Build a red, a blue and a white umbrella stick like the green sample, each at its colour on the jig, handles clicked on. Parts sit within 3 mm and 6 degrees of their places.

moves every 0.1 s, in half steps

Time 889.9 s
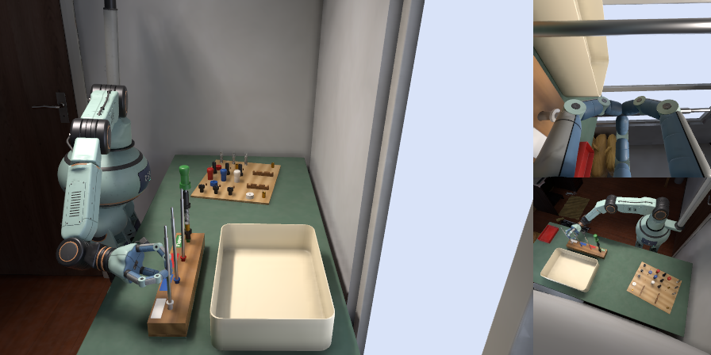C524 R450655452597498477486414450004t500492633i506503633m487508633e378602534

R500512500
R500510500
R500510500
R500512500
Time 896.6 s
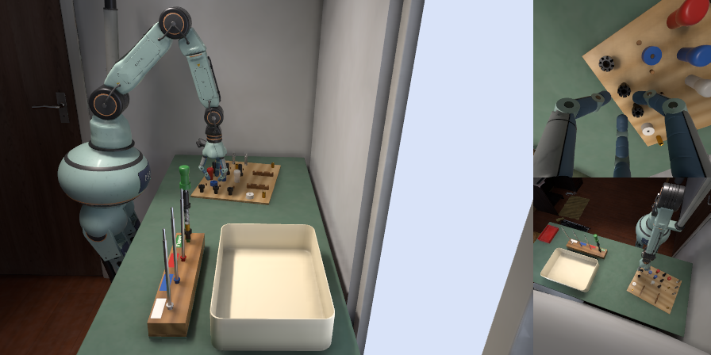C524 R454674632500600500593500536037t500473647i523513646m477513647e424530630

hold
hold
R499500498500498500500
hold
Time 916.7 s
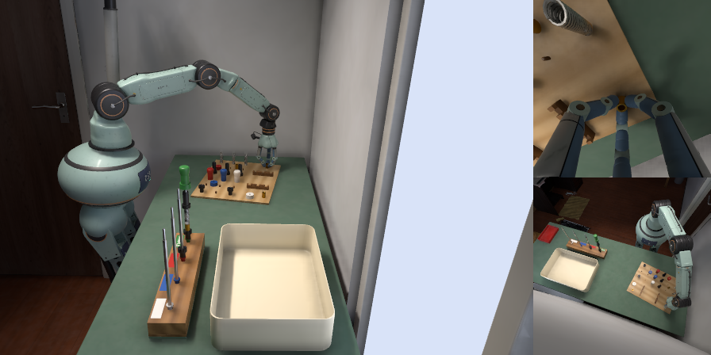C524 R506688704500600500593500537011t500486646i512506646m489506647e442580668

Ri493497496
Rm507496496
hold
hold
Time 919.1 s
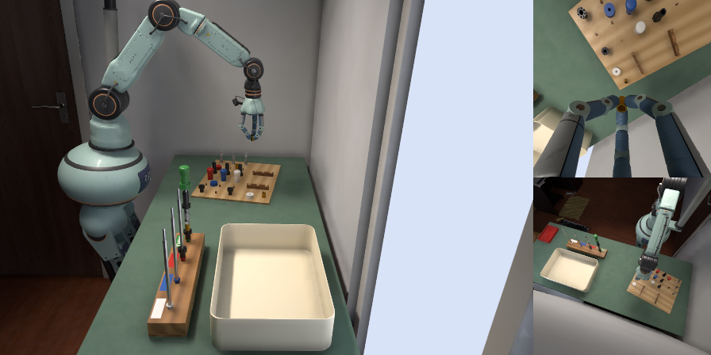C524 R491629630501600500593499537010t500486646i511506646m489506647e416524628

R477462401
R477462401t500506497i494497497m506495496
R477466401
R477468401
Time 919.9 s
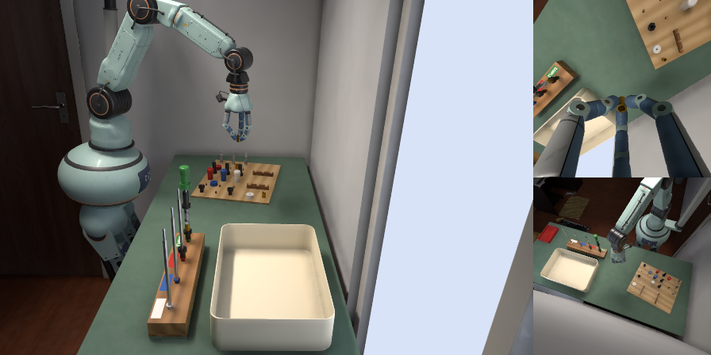C524 R480615585500600500593499537010t500487646i511506646m488506647e405518613

R474482398
R474484398
R473488396
R471490397
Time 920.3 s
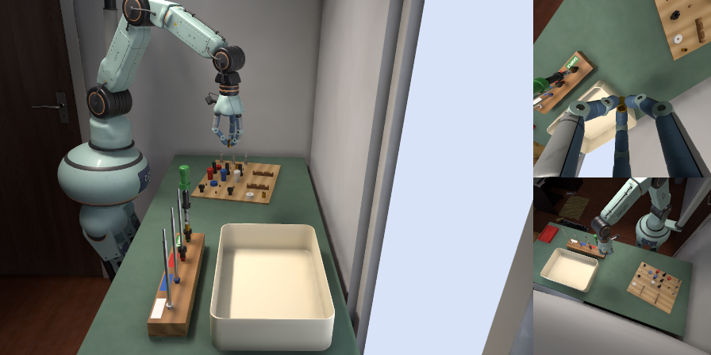C524 R474612562501600501593499537010t500487646i511506646m488506647e404519605

R467494397
R465496398
R463500398
R462504401
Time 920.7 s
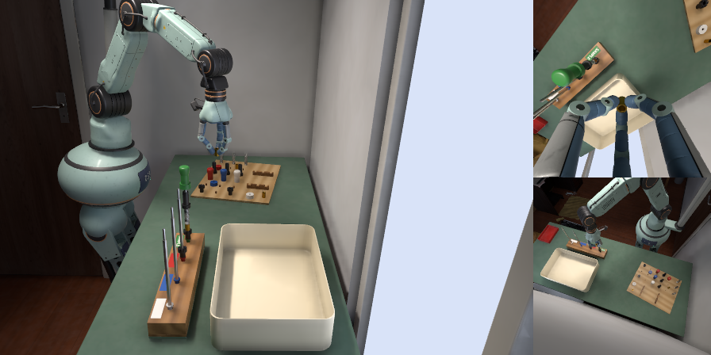C524 R467611539501600500593499537010t500487646i511506646m488506647e404522595

R458506402
R456508401498500501500
R455512404
R453516405
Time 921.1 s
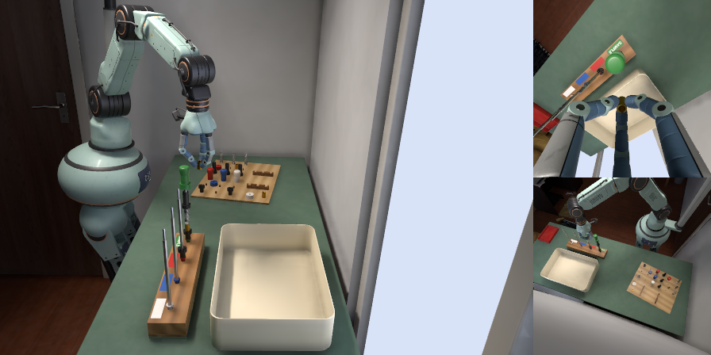C524 R458613520500600500593500537010t500487646i511506646m488506647e403528583

R456516412
R460514423
R469512444i495496497m508496496
R478508461
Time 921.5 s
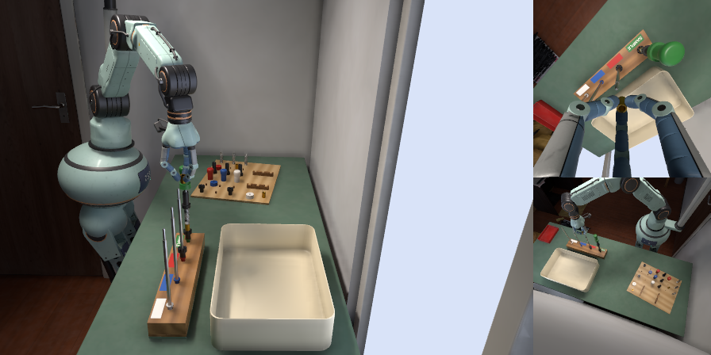C524 R449616502500600500593500537010t500487646i512506646m489506647e401534573

R490504480
hold
hold
hold
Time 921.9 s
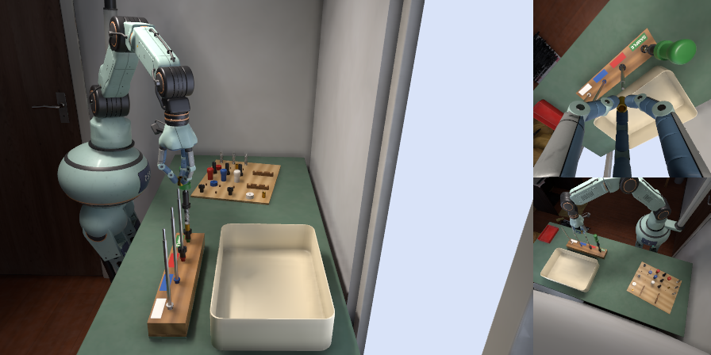C524 R448616501500600500593500537010t500487646i512506646m489506647e401535571

hold
R497504503
R493510509
R489512511
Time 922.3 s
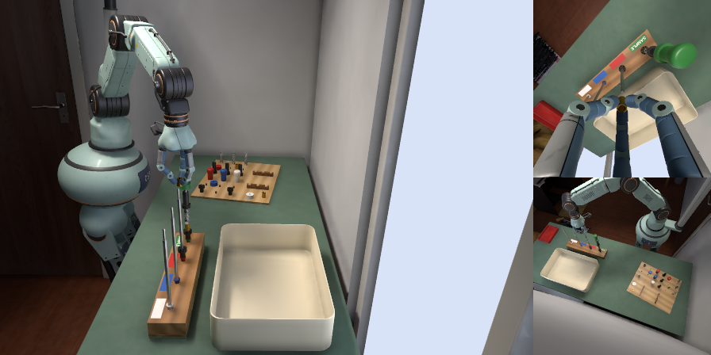C524 R447618502500600500593500537010t500487646i512506646m489506647e401534572

R489512511498500501500
R494514507
R497518503
R500526500
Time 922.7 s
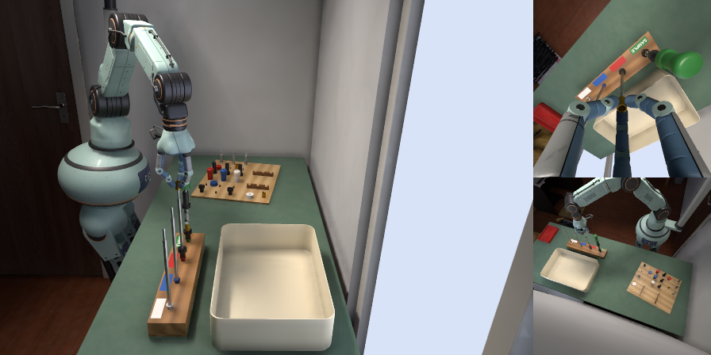C524 R446622503500600499593500537010t500487646i512506646m489506647e400533573

R500532500
R502536499i494497497m506495496
R501538497
R501538497502500495500
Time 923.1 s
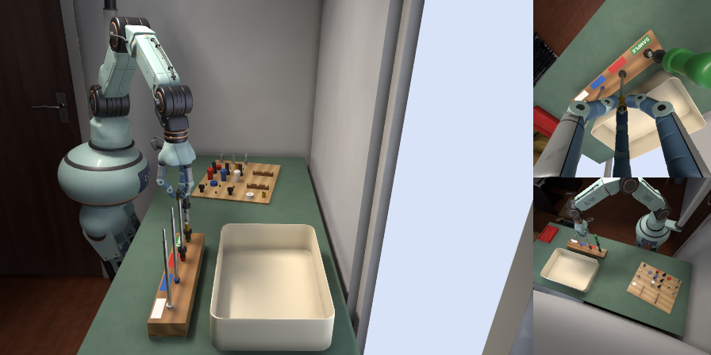C524 R447630503500600499593500537010t500487646i512506646m489506646e402535571

R499536498504500490500
R497532497507500480500
R494528496510500472500
R492528497513500469500
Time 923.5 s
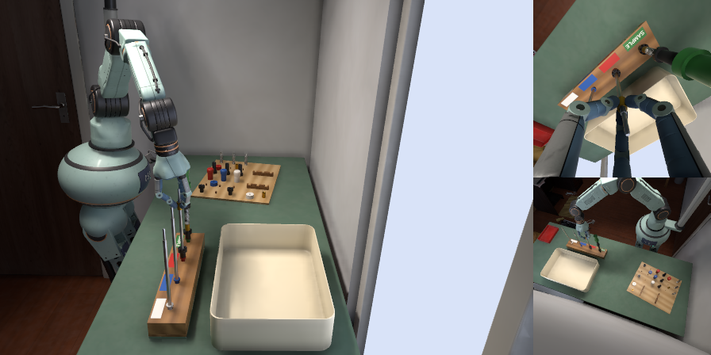C524 R446637502517598506592482536010t500487646i512507646m489506646e399537568

R494530496514500466500
R494530496512500465500
R494532496513500467500
R495538498510500472500
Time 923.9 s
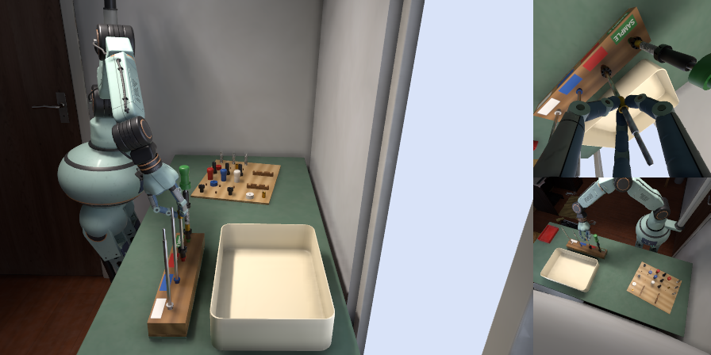C524 R446643501540590515584457533010t500488645i512506646m488507647e393540561

R497544497508500477500
R497554499
R500562500t500503499i493498497m509495496
R501564502
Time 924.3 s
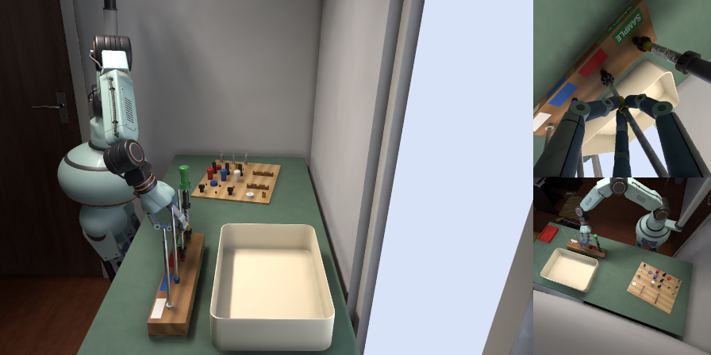C524 R446656501546587517581451532010t500489645i511507646m487507647e393547555

R501564502
R500554500
R500540500
R500522500
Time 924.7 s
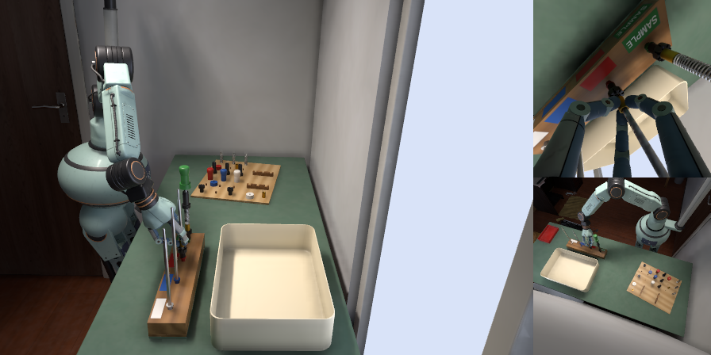C524 R446666501546587517581451532010t500488645i511507646m487507647e394554552

hold
hold
Rt500502500i494498498m507496497
Rt500501500i498499499m502499499
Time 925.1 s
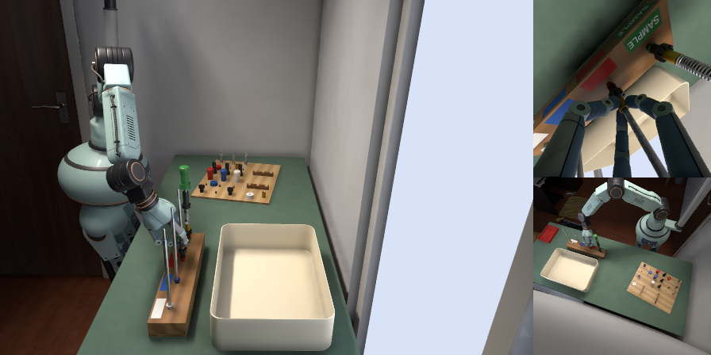C524 R446666501546587517581451532011t500488645i511507647m487507648e394554551

Rt500499500i501501500m499501500
Rt500497500i503502500m497502500
Rt500494500i504503500m496502500
Rt500491501i506503500m494503499
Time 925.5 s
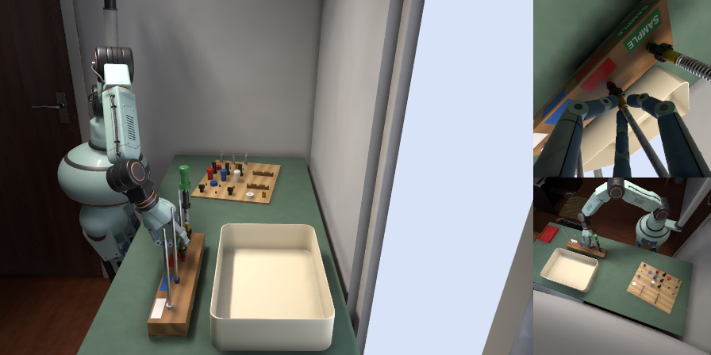C524 R446666501546587517581451532019t500484646i515509647m484509648e394554551

Rt500494501m496502499
Rt500496501m498501499
R498498501
R490484497
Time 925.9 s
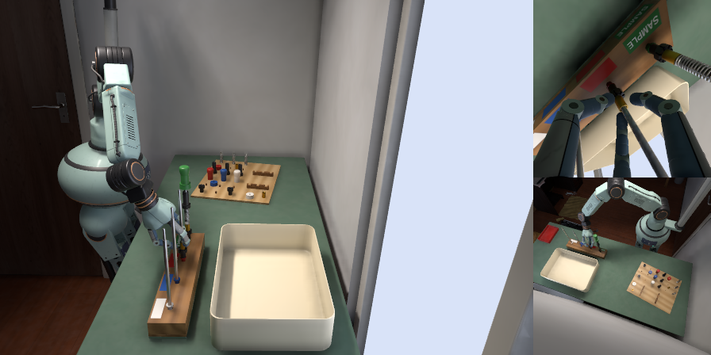C524 R445666501546587517581451532027t500479647i518511647m481511647e394554551

R483468494
R472448490
R461430490
R454424510498500505500
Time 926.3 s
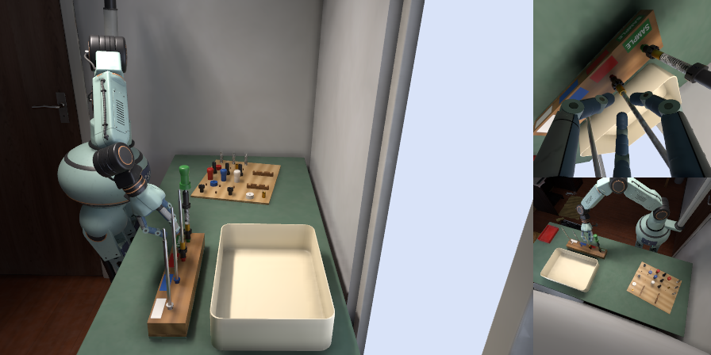C524 R440655499547587517581450532027t500479647i519511647m481511647e390547554

R450426537496500512500
R455440566493500520500
R460452587492498527500
R464462599492498527500
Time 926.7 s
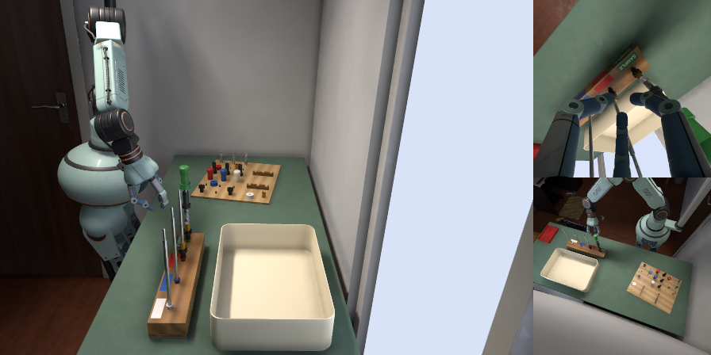C524 R429642512535593512587463534027t500479647i519511647m481511647e386529569

R470468603493500526500
R481476607495500524500
R492482609495498519500
R506492610496498517500
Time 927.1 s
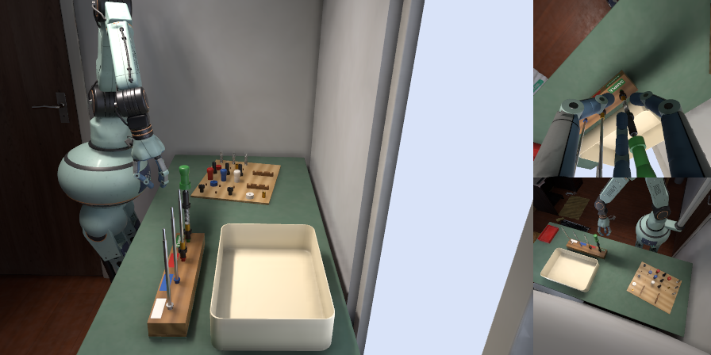C524 R424636538518598506591482536027t500479647i519511647m481511647e385516590

R514500611497500514500
R523506609497500510500
R528508607499500507500
R529510605500500506500
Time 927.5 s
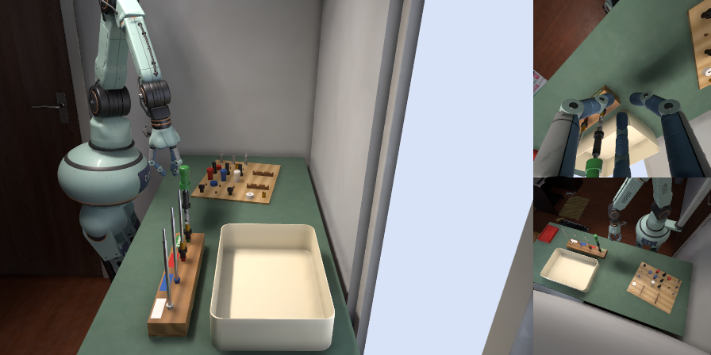C524 R429637562510599503593490536027t500479647i519511647m481511647e385511604

R530510606500500506500
R529510605500498504500
R530512606500498504500
R528514607500500504500
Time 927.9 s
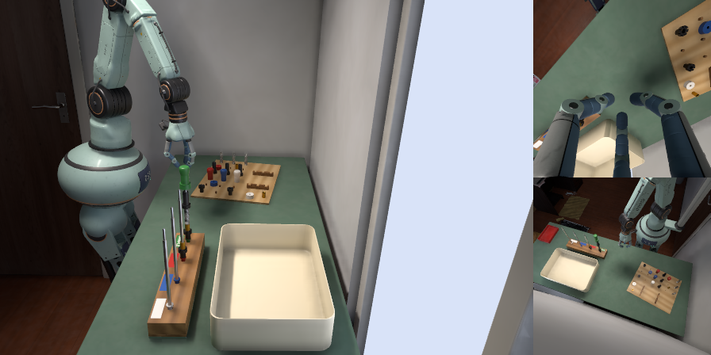C524 R435640585506600501593494537027t500479647i519511647m481511647e385510614

R528514607501500504500
R531516608501500504500
R530518606
R528518607501500502500
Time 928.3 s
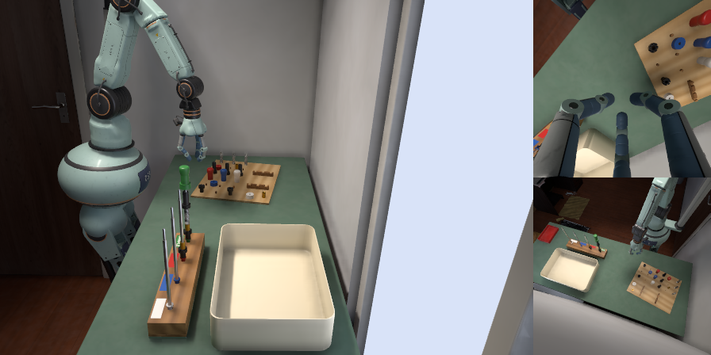C524 R440644609503600500593497536027t500479647i519511647m481511647e389510620

R527518605501500502500
R527520605
R527524605503500501500
R528524607
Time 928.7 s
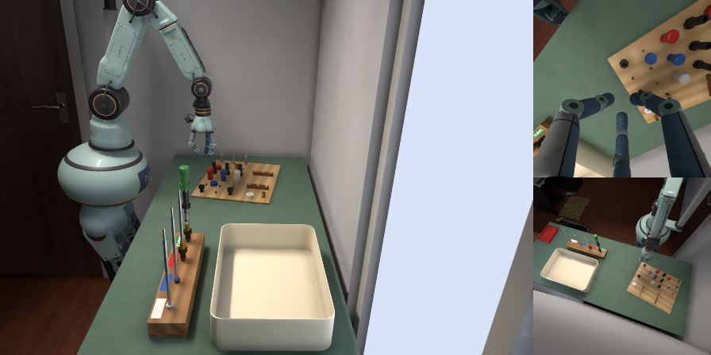C524 R446648632501600499593499536027t500479647i519511647m481511647e396512627

R528526607503500501500
R527528605
R527528604
R526528606
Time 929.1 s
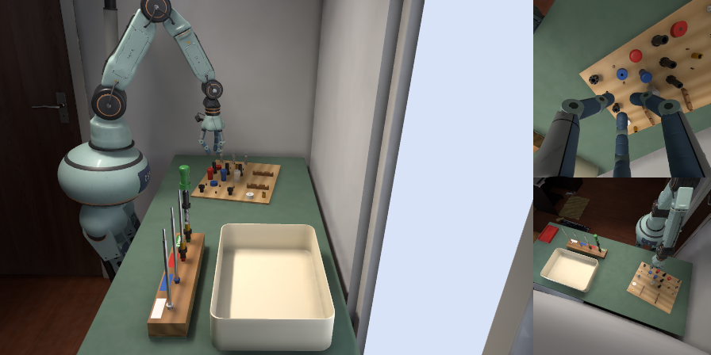C524 R451654655501600499593500536027t500479647i519511647m481511647e405518638

R526528608
R527528605
R527530605
R527530605
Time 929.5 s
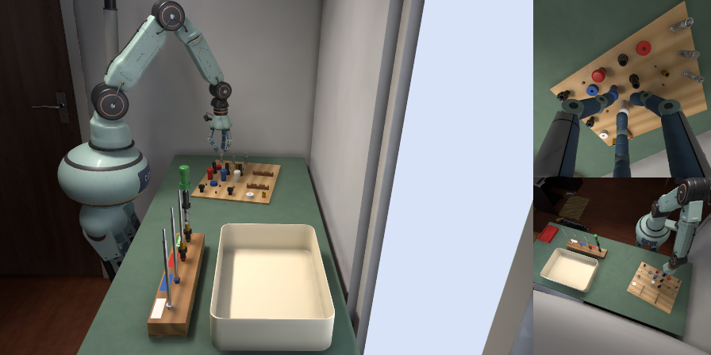C524 R457660678501600499593500536027t500479647i519511647m481511647e413525651

R527530605
R527530605
R529530603
R527530595
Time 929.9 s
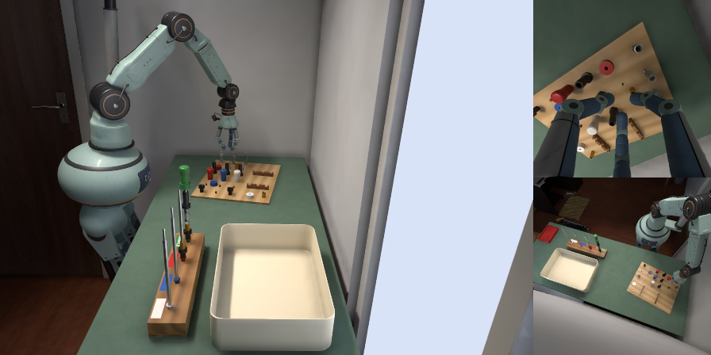C524 R462666701500600499593500536027t500479647i519511647m481511647e418536664

R525526583
R519520563
R514514544
R507508523
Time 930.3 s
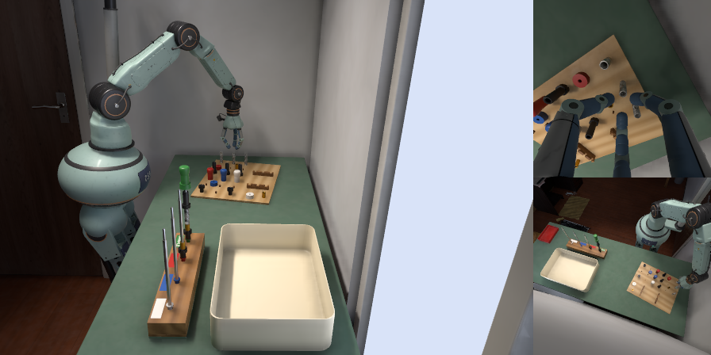C524 R466670714500600500593500536027t500479647i519511647m481511647e421545673

hold
hold
hold
R499514498m501500500
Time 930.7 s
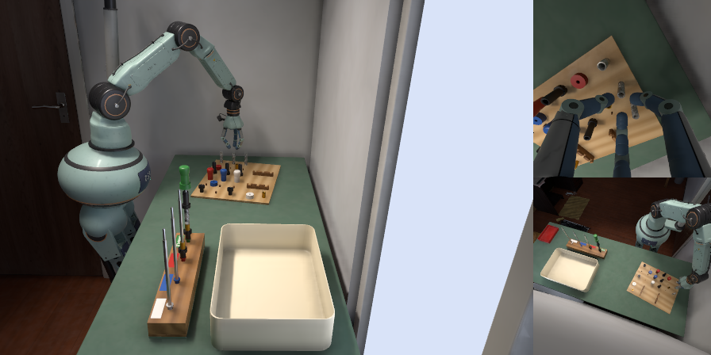C524 R466671714501600500593499536027t500479647i519511647m481511647e421545673

R499528496
R499538496501500502500
R499542498
R500538500
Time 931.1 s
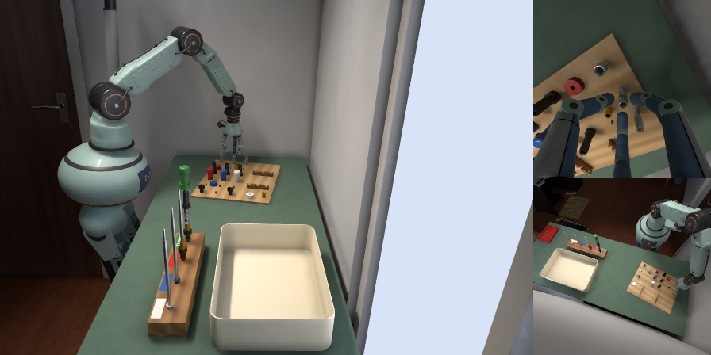C524 R466678713500600500593500536027t500479647i519511647m482511647e424550675

R500530500
R500518500
hold
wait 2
Rt500505500i495497500m504497500
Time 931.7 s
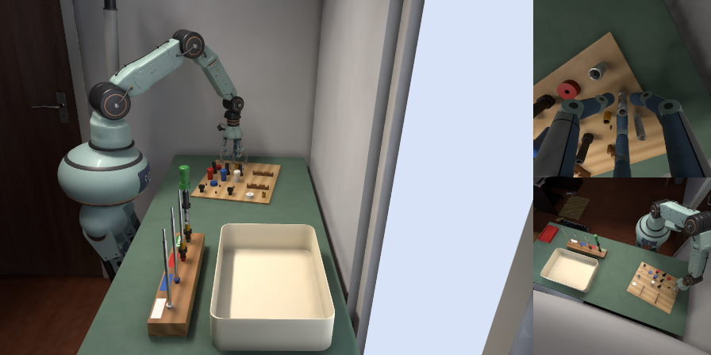C524 R466682714500600501593500536027t500479647i519511647m482511647e425553676

hold
Rt500505500m505497500
Rt500505500i495497500m505497500
Rt500505500i495497500m505497500
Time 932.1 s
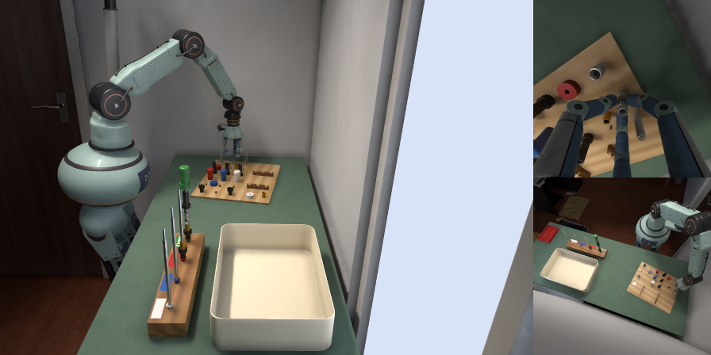C524 R466682714500600501593500536016t500484647i514508647m486508647e425553676

Rt500505500i495497500m505497500
Rt500502499i497499498m503499498
Rt500504498i493496496m507496496
Rt500505497i492495495m508495495
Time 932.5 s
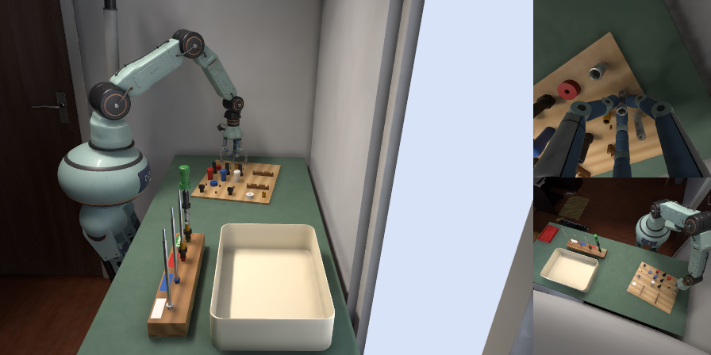C524 R466682714500600501593500536011t500487647i512507647m488507647e425553676

Ri493496496
Rm507496496
Rt500505497
hold
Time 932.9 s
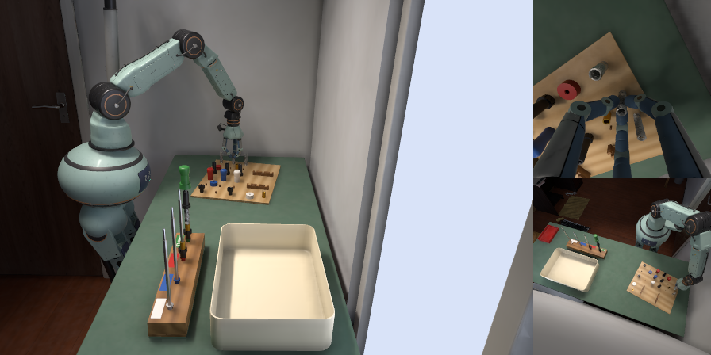C524 R466682714500600501593500536010t500487647i511506647m489506647e425553676

hold
hold
R500484500
R500464500
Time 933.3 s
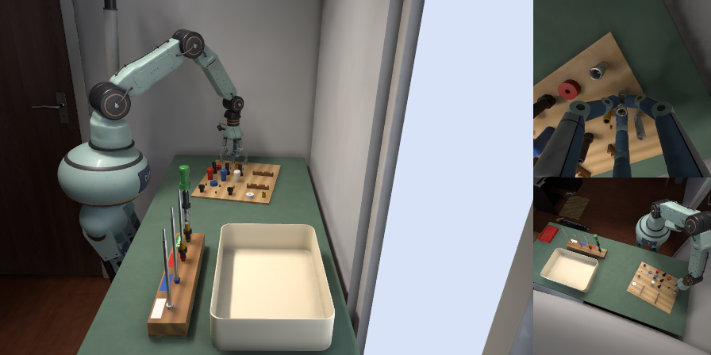C524 R466681714500600501593500536010t500487646i511506647m489506647e425552675

R500438496
R501422491
R502412473
R505412453498500501500
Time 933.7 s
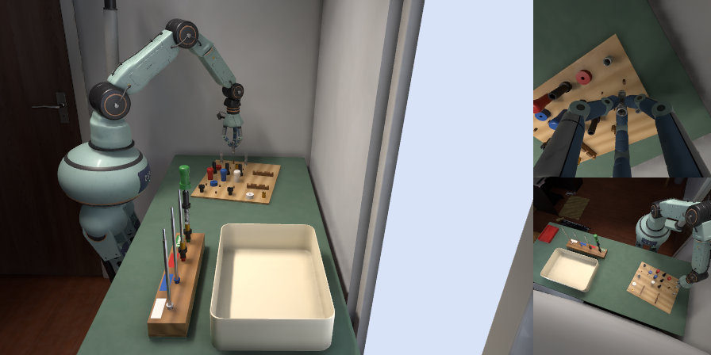C524 R466665711500600501593500536010t500487646i511506647m489506647e419541669

R508416434
R507426422
R507438411498500501500
R505446405
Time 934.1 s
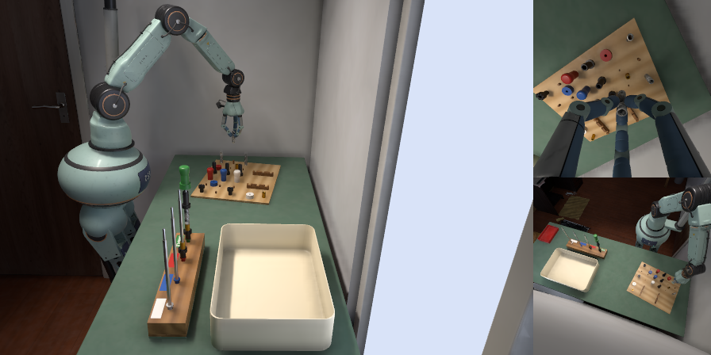C524 R467650697500600501593499537010t500487646i511506647m489506647e414528657

R503454402
R502464398
R501470396
R499474397
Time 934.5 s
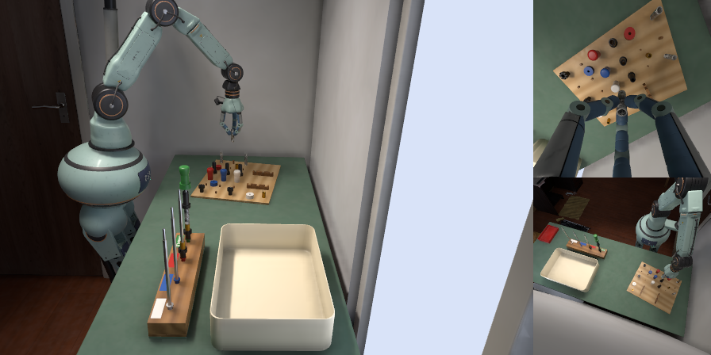C524 R468640672500600501593499537010t500487646i511506647m489506647e408520644

R499474395
R498474393
R499474395
R499474395
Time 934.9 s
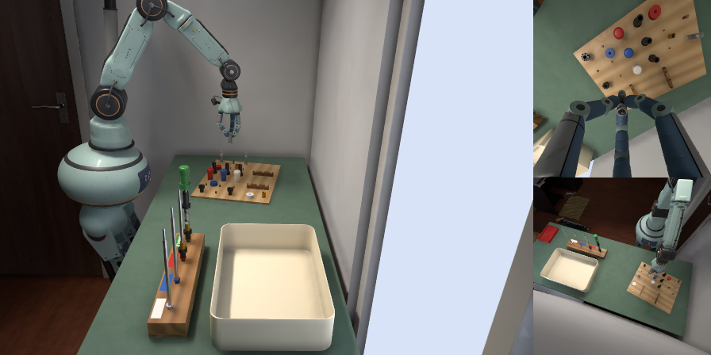C524 R468635652500600501593499537010t500487646i511506647m489506647e402516634

R500474394
R500476394
R499476395
R500474394
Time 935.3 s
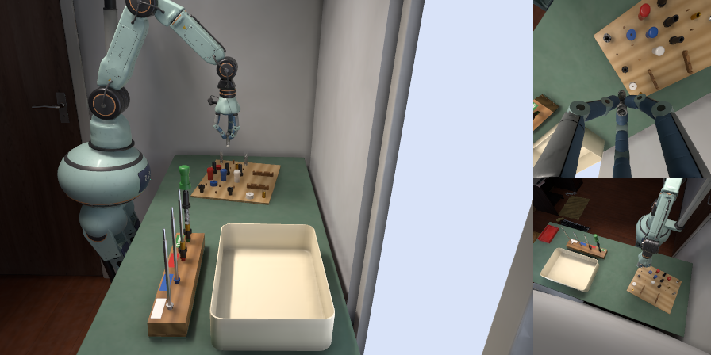C524 R468628626500600501593499537010t500487646i511506647m489506647e398513626

R500474394
R500476394
R500476394
R500476394
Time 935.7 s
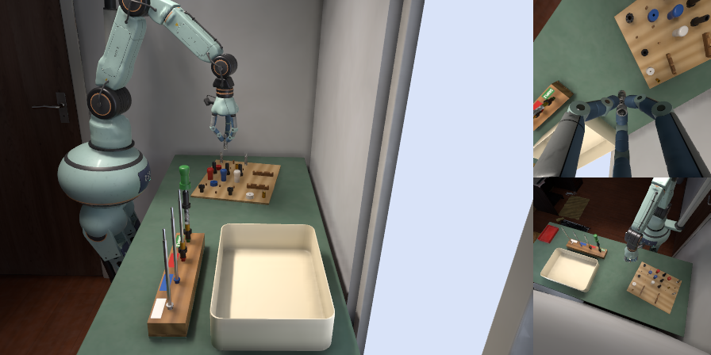C524 R468623602501600501593499537010t500487646i511506647m489506647e396513619

R500478394
R500478392
R500476394
R500478394
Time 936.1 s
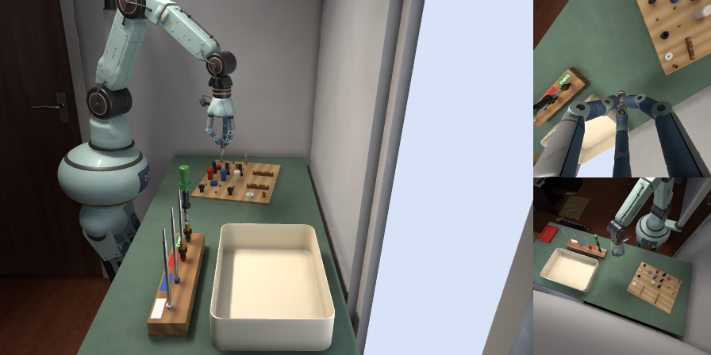C524 R468617579501600501593499537010t500487646i511506647m489506647e398515611

R498480393
R494480395
R488482395
R483486395498500501500
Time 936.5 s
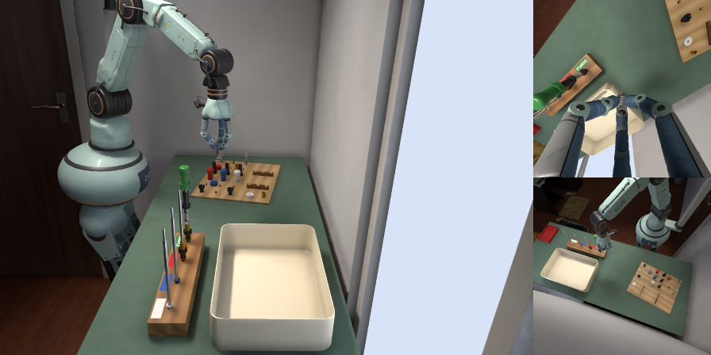C524 R467613555501600501593499537010t500487646i511506646m489506647e401518602

R481488395
R477490395
R470492398
R465494398
